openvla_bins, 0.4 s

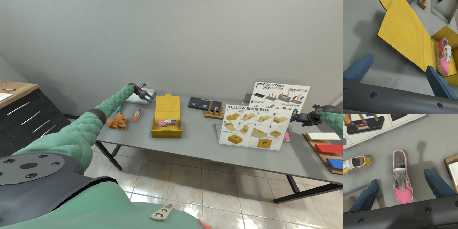R 919 65 850, 12 36 93, 95 23 -21, 91. L -194 -142 1116, 82 52 25, -1 45 -89, 105. Base. Head 21 45. Camera 1577, 0 -71 -71

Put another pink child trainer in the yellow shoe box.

125 162 169 131 136 147 171 128 128 129 128 128 128 242 128 128 128 128 128
